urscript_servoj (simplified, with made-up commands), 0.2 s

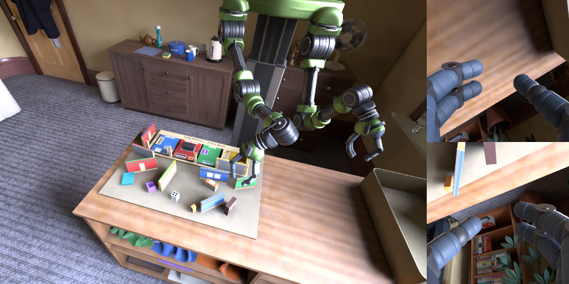R joints -29 59 44 -49 -111 -43, 764 16 233, 50 -15 -85, 35 94 4, 32, tips 0 -25 146, 12 24 147, -12 24 147. L joints 21 22 128 -23 -94 -155, 543 451 302, 31 15 -94, 51 81 30, 30, tips 0 24 145, 12 -23 147, -12 -23 147. Torso joints 587. Base. Camera 1240 3 825, -72 -16 -68, -28 96 8
right: servoj([-0.5144, 1.0260, 0.7733, -0.8535, -1.9447, -0.7512])
right: rq_move(191)
right: set_thumb([0.000, -0.025, 0.146])
right: set_index([0.012, 0.024, 0.147])
right: set_middle([-0.012, 0.024, 0.147])
left: servoj([0.3713, 0.3822, 2.2335, -0.3958, -1.6461, -2.7068])
left: rq_move(194)
left: set_thumb([0.000, 0.024, 0.145])
left: set_index([0.012, -0.023, 0.147])
left: set_middle([-0.012, -0.023, 0.147])
set_torso([0.587])
set_base([0.000, 0.000, 0.0000])

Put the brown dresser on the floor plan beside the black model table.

right: servoj([-0.5144, 1.0225, 0.7704, -0.8514, -1.9398, -0.7458])
left: servoj([0.3712, 0.3753, 2.2341, -0.3956, -1.6406, -2.7043])
left: set_thumb([0.000, 0.024, 0.146])
set_torso([0.563])
set_base([0.000, 0.000, 0.0002])
